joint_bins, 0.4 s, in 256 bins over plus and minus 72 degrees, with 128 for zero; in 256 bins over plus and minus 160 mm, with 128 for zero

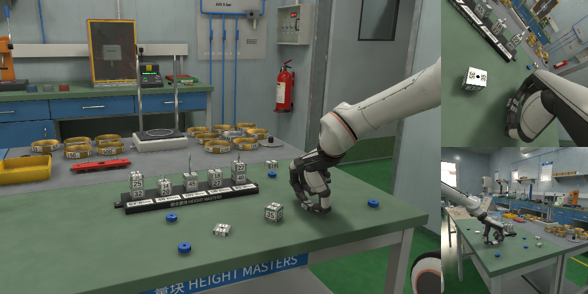R joints 1 -18 137 -30 29 6, 499 -36 780, 0 -21 -98, 100 -1 0, 19, tips 24 37 154, 24 93 156, 9 62 105, -14 57 93, -30 55 85. Torso joints 267. Base. Camera -243 532 1219, 89 -36 -29, -38 -93 1

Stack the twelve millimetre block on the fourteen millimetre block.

128 128 128 128 128 128 2 128 133 127 129 123 126 128 128 122 128 128 123 128 129 123 128 128 128 128
